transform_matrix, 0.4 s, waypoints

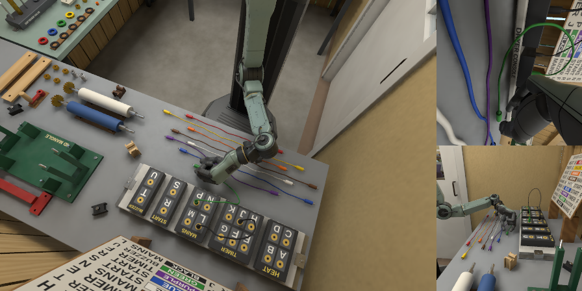R 575 70 31, 8 -86 -50, 100 9 0, 12, tips 20 34 149, 21 78 150, 8 53 89, -14 49 79. Base. Camera 789 249 852, -36 -19 -91, -50 86 2
matrix: -0.045 0.996 0.078 0.575 0.496 0.090 -0.863 0.070 -0.867 0.000 -0.498 0.031; gripper: 0.012; thumb: 0.020 0.034 0.149; index: 0.021 0.078 0.150; middle: 0.008 0.053 0.089; ring: -0.014 0.049 0.079
base: 0.000 0.000 0.000

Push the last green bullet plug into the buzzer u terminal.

matrix: -0.046 0.997 0.068 0.575 0.502 0.082 -0.861 0.064 -0.864 -0.005 -0.504 0.013; gripper: 0.011; thumb: 0.019 0.035 0.148
